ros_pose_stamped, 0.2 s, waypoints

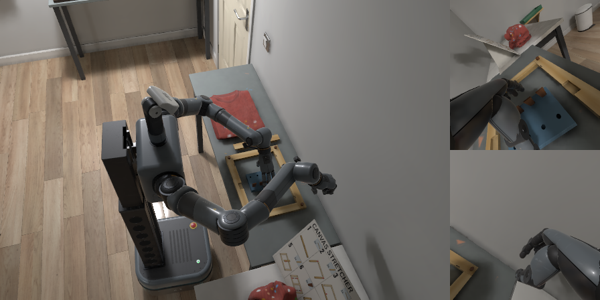R 671 -229 308, 1 -1 -100, 100 7 0, 12, tips 17 27 123, 25 67 125, 6 44 75, -13 40 66. L 519 37 52, 0 0 -100, -9 100 0, 96, tips 17 21 117, 30 -115 119, 6 -116 120, -19 -116 116. Base. Camera 133 -909 1575, 12 60 -79, 98 -18 2
right_pose: {position: {x: 0.6709, y: -0.2295, z: 0.3084}, orientation: {x: 0.681, y: 0.732, z: -0.001, w: 0.004}}
right_gripper: {position: 0.0121}
right_thumb: {thumb_x: 0.0170, thumb_y: 0.0268, thumb_z: 0.1235}
right_index: {index_x: 0.0253, index_y: 0.0667, index_z: 0.1254}
right_middle: {middle_x: 0.0056, middle_y: 0.0441, middle_z: 0.0746}
right_ring: {ring_x: -0.0131, ring_y: 0.0401, ring_z: 0.0663}
left_pose: {position: {x: 0.5190, y: 0.0374, z: 0.0521}, orientation: {x: -0.044, y: 0.999, z: 0.001, w: 0.002}}
left_gripper: {position: 0.0960}
left_thumb: {thumb_x: 0.0167, thumb_y: 0.0213, thumb_z: 0.1168}
left_index: {index_x: 0.0300, index_y: -0.1147, index_z: 0.1186}
left_middle: {middle_x: 0.0056, middle_y: -0.1164, middle_z: 0.1195}
left_ring: {ring_x: -0.0189, ring_y: -0.1162, ring_z: 0.1156}
base: {forward: 0.0000, left: 0.0000, turn_left: 0.000}

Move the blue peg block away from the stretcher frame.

right_pose: {position: {x: 0.6708, y: -0.2294, z: 0.3085}, orientation: {x: 0.681, y: 0.732, z: -0.001, w: 0.004}}
right_gripper: {position: 0.0118}
right_thumb: {thumb_x: 0.0169, thumb_y: 0.0275, thumb_z: 0.1234}
right_index: {index_x: 0.0255, index_y: 0.0667, index_z: 0.1254}
right_middle: {middle_x: 0.0056, middle_y: 0.0441, middle_z: 0.0747}
right_ring: {ring_x: -0.0133, ring_y: 0.0403, ring_z: 0.0657}
left_pose: {position: {x: 0.5187, y: 0.0374, z: 0.0523}, orientation: {x: -0.039, y: 0.999, z: 0.001, w: 0.002}}
left_thumb: {thumb_x: 0.0169, thumb_y: 0.0223, thumb_z: 0.1162}
left_index: {index_x: 0.0300, index_y: -0.1151, index_z: 0.1186}
left_middle: {middle_x: 0.0056, middle_y: -0.1159, middle_z: 0.1199}
left_ring: {ring_x: -0.0191, ring_y: -0.1160, ring_z: 0.1156}
base: {forward: -0.0002, left: 0.0000, turn_left: 0.000}
